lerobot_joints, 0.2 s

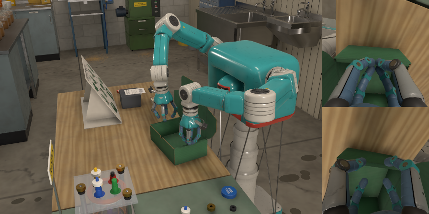R joints 125 25 -119 89 -41 58 88, 428 -34 108, -10 -2 -99, -88 47 8, 49, tips 0 -32 123, 31 0 123, 0 31 123, -31 0 123. L joints 87 59 -78 116 -87 82 128, 414 192 93, 1 0 -100, 58 81 1, 6, tips 0 9 123, 9 0 124, 0 -10 123, -9 0 123. Torso joints 375. Base. Camera 911 1197 777, -32 -85 -43, -93 37 -3
{"right_j1.pos": 124.9, "right_j2.pos": 24.8, "right_j3.pos": -119.4, "right_j4.pos": 88.6, "right_j5.pos": -41.4, "right_j6.pos": 58.3, "right_j7.pos": 87.8, "right_grip.pos": 39, "right_thumb_x.pos": 0.0, "right_thumb_y.pos": -31.9, "right_thumb_z.pos": 123.4, "right_index_x.pos": 31.5, "right_index_y.pos": 0.0, "right_index_z.pos": 123.3, "right_middle_x.pos": 0.0, "right_middle_y.pos": 31.0, "right_middle_z.pos": 123.0, "right_ring_x.pos": -31.1, "right_ring_y.pos": 0.0, "right_ring_z.pos": 123.4, "left_j1.pos": 86.8, "left_j2.pos": 59.1, "left_j3.pos": -78.5, "left_j4.pos": 115.5, "left_j5.pos": -86.9, "left_j6.pos": 82.1, "left_j7.pos": 128.5, "left_grip.pos": 4, "left_thumb_x.pos": 0.0, "left_thumb_y.pos": 9.3, "left_thumb_z.pos": 123.1, "left_index_x.pos": 9.0, "left_index_y.pos": 0.0, "left_index_z.pos": 123.6, "left_middle_x.pos": 0.0, "left_middle_y.pos": -9.6, "left_middle_z.pos": 122.9, "left_ring_x.pos": -9.4, "left_ring_y.pos": 0.0, "left_ring_z.pos": 122.7, "t1.pos": 375.1, "forward.pos": 0.0, "left.pos": 0.0, "turn_left.pos": 0.0}

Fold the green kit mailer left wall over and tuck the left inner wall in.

{"right_j1.pos": 123.9, "right_j2.pos": 26.0, "right_j3.pos": -117.7, "right_j4.pos": 90.7, "right_j5.pos": -46.3, "right_j6.pos": 56.7, "right_j7.pos": 78.4, "right_grip.pos": 40, "right_thumb_x.pos": 0.0, "right_thumb_y.pos": -32.5, "right_thumb_z.pos": 123.3, "right_index_x.pos": 32.4, "right_index_y.pos": 0.0, "right_index_z.pos": 123.2, "right_middle_x.pos": 0.0, "right_middle_y.pos": 31.9, "right_middle_z.pos": 123.0, "right_ring_x.pos": -31.7, "right_ring_y.pos": 0.0, "right_ring_z.pos": 123.4, "left_j1.pos": 85.8, "left_j2.pos": 58.9, "left_j3.pos": -79.2, "left_j4.pos": 115.6, "left_j5.pos": -88.0, "left_j6.pos": 81.3, "left_j7.pos": 128.6, "left_grip.pos": 4, "left_thumb_x.pos": 0.0, "left_thumb_y.pos": 9.7, "left_thumb_z.pos": 122.7, "left_index_x.pos": 29.3, "left_index_y.pos": 0.0, "left_index_z.pos": 130.4, "left_middle_x.pos": 0.0, "left_middle_y.pos": -9.2, "left_middle_z.pos": 122.5, "left_ring_x.pos": -9.4, "left_ring_y.pos": 0.0, "left_ring_z.pos": 123.1, "t1.pos": 374.6, "forward.pos": 0.1, "left.pos": 0.0, "turn_left.pos": 0.0}
